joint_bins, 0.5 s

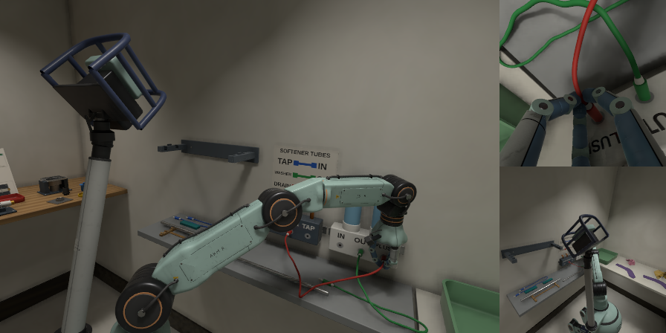R joints 50 43 37 17 85 -78, 481 -473 109, 16 0 -99, 87 48 14, 1, tips 0 -9 148, 11 1 147, -6 -2 146. Torso joints 74. Base. Camera -347 -463 542, 84 51 -19, 52 -85 4

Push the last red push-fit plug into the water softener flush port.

129 123 137 129 124 125 83 128 127 129 129 129 130 127 129 131 128 128 128 128
